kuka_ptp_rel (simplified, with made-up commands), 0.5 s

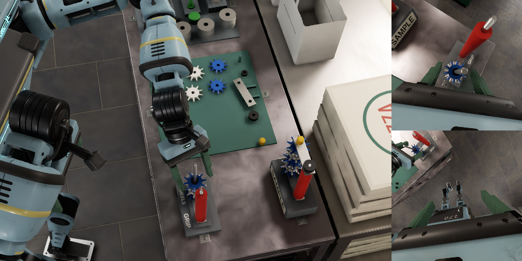R joints 140 33 -71 104 128 -115 84, 336 -145 403, 0 0 -100, 0 -100 0, 110. L joints 121 32 -111 106 -100 44 31, 534 54 92, 36 -40 -84, -75 -66 0, 68. Torso joints 467. Base. Camera 658 -548 1334, -10 51 -86, 98 21 0

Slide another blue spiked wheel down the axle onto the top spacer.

R: PTP_REL {A1 0.05, A2 -0.07, A3 0.00, A4 0.02, A5 0.05, A6 0.02, A7 0.09}
L: PTP_REL {A1 1.83, A2 5.66, A3 -0.26, A4 6.94, A5 -1.94, A6 1.46, A7 2.58}
